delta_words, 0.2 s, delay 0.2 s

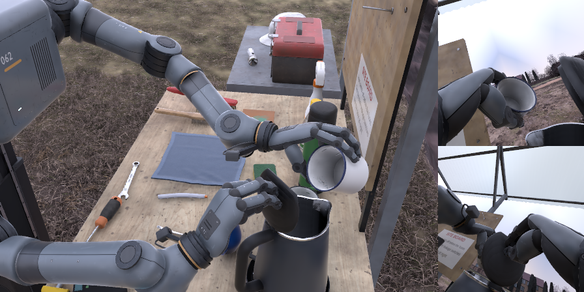R 76 472 535, 86 16 49, 15 -99 6, 5, tips 17 36 123, 24 55 125, 6 61 125, -13 50 121. L 215 471 611, 68 53 -50, -58 81 7, 74, tips 16 -3 123, 28 -93 125, 6 -95 124, -17 -92 121. Camera 761, 0 56 83, 100 1 0

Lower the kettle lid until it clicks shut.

R near 1 tipright 1 close 5t498528488i498481491m500478486r500500500 L right 6 away 4 tipnear 9 tipleft 15 close 15t504456492i498523500m500513499r500505500
